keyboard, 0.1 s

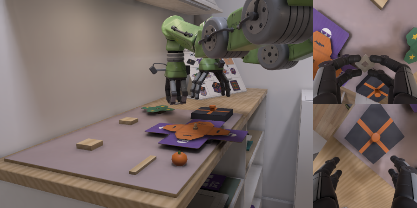R 212 180 1149, 0 100 0, -94 0 -33, 122, tips 18 -69 147, 18 70 147, -18 69 147, -18 -69 147. L 64 190 1000, 0 100 0, -15 0 99, 17, tips 19 17 130, 18 -16 130, -18 -14 131, -18 14 131. Base. Camera 1124, 0 18 98, 100 2 0

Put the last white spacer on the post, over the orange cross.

L> d3 f1 s9 q1 x15
